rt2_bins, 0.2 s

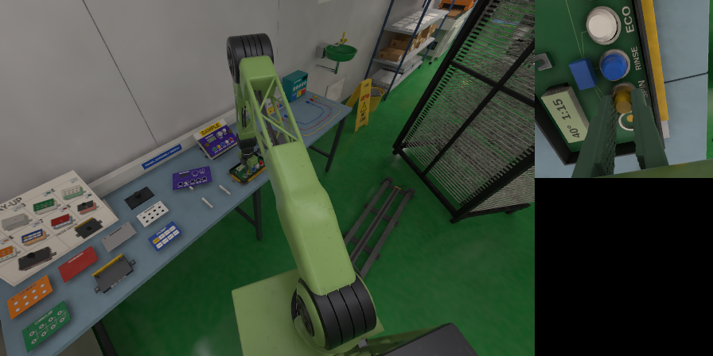R 850 20 28, 0 0 -100, -86 -50 0, 17. Base. Camera 14 171 934, 63 -20 -75, -30 -95 0

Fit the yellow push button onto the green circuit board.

0 128 128 128 128 128 128 189 128 128 128
